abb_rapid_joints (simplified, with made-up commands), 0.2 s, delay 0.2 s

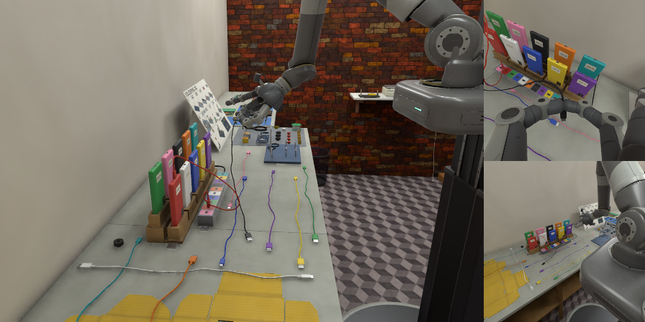R joints 31 47 -23 114 -56 -69 131, 576 -324 1014, 76 17 -62, 31 -94 12, 0, tips 0 -13 158, 30 126 156, 0 7 161, -30 126 155. Torso joints 903. Base. Camera 583 951 1338, 0 -94 -34, -100 1 -1
MoveAbsJ [30.9,47.3,-22.9,114.2,-55.6,-69.0,131.4], v10, fine, tool0;
g_MoveTo 0.0;
Set_thumb [0.0,-12.5,158.0];
Set_index [30.3,126.0,155.7];
Set_middle [0.0,6.8,160.8];
Set_ring [-30.3,126.2,155.2];
Set_torso [902.6];
Set_base [0.0,0.0,0.0];

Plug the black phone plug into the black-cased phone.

MoveAbsJ [33.8,45.2,-5.6,124.2,-19.4,-75.6,118.3], v400, fine, tool0;
g_MoveTo 0.3;
Set_thumb [0.0,-2.8,151.7];
Set_index [30.3,126.3,155.8];
Set_middle [0.0,-9.3,150.4];
Set_base [-0.1,0.0,0.0];
